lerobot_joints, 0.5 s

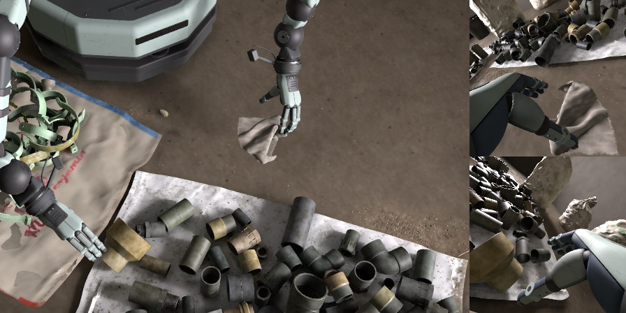R joints 100 33 -9 58 -50 1 -26, 635 -363 139, 28 30 -91, 91 24 35, 81, tips 13 -10 103, 18 89 104, 3 90 105, -11 90 102. L joints 109 32 19 105 -6 21 -24, 520 169 87, -1 -38 -93, -100 0 1, 81, tips 13 10 103, 18 -89 104, 3 -89 105, -11 -90 102. Torso joints 8. Camera 1270 -481 1555, -41 30 -86, 49 87 7
{"right_j1.pos": 99.9, "right_j2.pos": 33.1, "right_j3.pos": -8.8, "right_j4.pos": 58.1, "right_j5.pos": -50.5, "right_j6.pos": 1.0, "right_j7.pos": -26.5, "right_grip.pos": 100, "right_thumb_x.pos": 12.5, "right_thumb_y.pos": -10.4, "right_thumb_z.pos": 103.3, "right_index_x.pos": 17.7, "right_index_y.pos": 89.0, "right_index_z.pos": 104.3, "right_middle_x.pos": 3.3, "right_middle_y.pos": 89.6, "right_middle_z.pos": 105.3, "right_ring_x.pos": -10.5, "right_ring_y.pos": 89.9, "right_ring_z.pos": 102.2, "left_j1.pos": 109.4, "left_j2.pos": 31.8, "left_j3.pos": 19.2, "left_j4.pos": 104.9, "left_j5.pos": -6.5, "left_j6.pos": 21.0, "left_j7.pos": -24.3, "left_grip.pos": 100, "left_thumb_x.pos": 12.6, "left_thumb_y.pos": 10.3, "left_thumb_z.pos": 103.3, "left_index_x.pos": 17.7, "left_index_y.pos": -89.0, "left_index_z.pos": 104.3, "left_middle_x.pos": 3.4, "left_middle_y.pos": -89.5, "left_middle_z.pos": 105.3, "left_ring_x.pos": -10.5, "left_ring_y.pos": -90.1, "left_ring_z.pos": 102.1, "t1.pos": 7.7}

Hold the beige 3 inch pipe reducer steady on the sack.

{"right_j1.pos": 84.5, "right_j2.pos": 30.9, "right_j3.pos": -0.5, "right_j4.pos": 42.0, "right_j5.pos": -48.3, "right_j6.pos": 0.5, "right_j7.pos": -22.0, "right_grip.pos": 100, "right_thumb_x.pos": 12.5, "right_thumb_y.pos": -10.3, "right_thumb_z.pos": 103.3, "right_index_x.pos": 17.8, "right_index_y.pos": 89.0, "right_index_z.pos": 104.3, "right_middle_x.pos": 3.3, "right_middle_y.pos": 89.6, "right_middle_z.pos": 105.3, "right_ring_x.pos": -10.6, "right_ring_y.pos": 89.9, "right_ring_z.pos": 102.2, "left_j1.pos": 99.8, "left_j2.pos": 28.8, "left_j3.pos": 20.2, "left_j4.pos": 98.8, "left_j5.pos": -10.7, "left_j6.pos": 23.5, "left_j7.pos": -25.6, "left_grip.pos": 100, "left_thumb_x.pos": 12.6, "left_thumb_y.pos": 10.3, "left_thumb_z.pos": 103.3, "left_index_x.pos": 17.8, "left_index_y.pos": -89.0, "left_index_z.pos": 104.3, "left_middle_x.pos": 3.4, "left_middle_y.pos": -89.5, "left_middle_z.pos": 105.3, "left_ring_x.pos": -10.6, "left_ring_y.pos": -90.1, "left_ring_z.pos": 102.1, "t1.pos": 7.6}
